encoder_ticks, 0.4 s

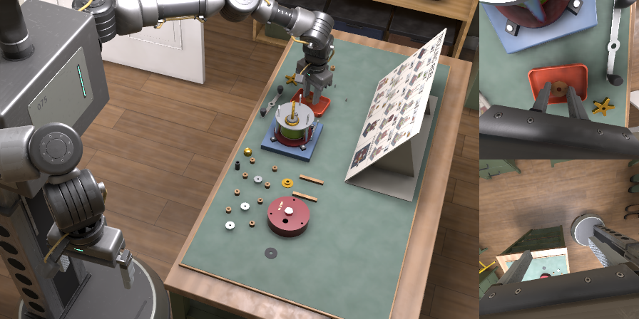R joints 158 37 -141 107 -77 46 -135, 440 -371 458, 0 0 -100, -99 -10 0, 110. L joints 86 46 -125 41 -61 25 -26, 557 616 51, 0 0 -100, -88 47 0, 31. Torso joints 847. Base. Camera 868 -813 1418, -23 61 -76, 93 37 2
3847,2474,445,3268,1170,2574,514,110,3029,2574,629,2516,1352,2336,1755,31,847,0,0,2048

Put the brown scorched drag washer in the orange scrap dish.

3848,2475,444,3269,1170,2574,513,110,2994,2559,631,2487,1377,2346,1757,21,847,0,0,2048
